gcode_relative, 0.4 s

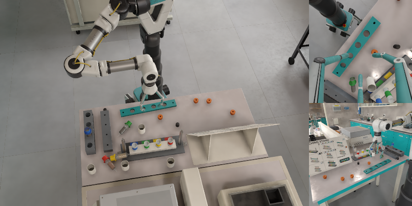R 382 -202 105, 1 0 -100, 100 -10 1, 88, tips 0 -50 200, 44 25 200, -43 25 200. Base. Camera 1296 -630 1624, -50 25 -83, 44 90 1

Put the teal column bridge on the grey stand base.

G91 G1 X-12.2 Y3.1 Z-35.9 A-0.2 B-0.1 C-2.6 S88.0
